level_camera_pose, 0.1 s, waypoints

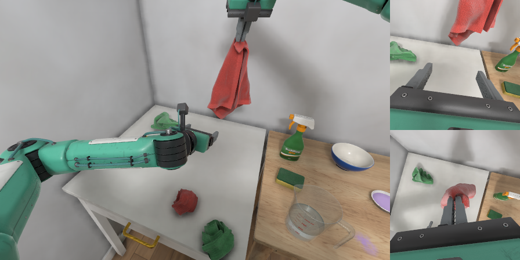R 137 121 607, -2 89 46, 100 0 4, 4. L 23 387 482, 38 40 84, 91 0 -41, 90. Base. Head 12 38. Camera 1393, 0 62 78, 100 0 0
R534530402498589546600500504004 L506597371538540584591500459090 B500500500 E500500

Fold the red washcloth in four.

R534531402498589546600500504004 L506597370538540584591501458090 E500501
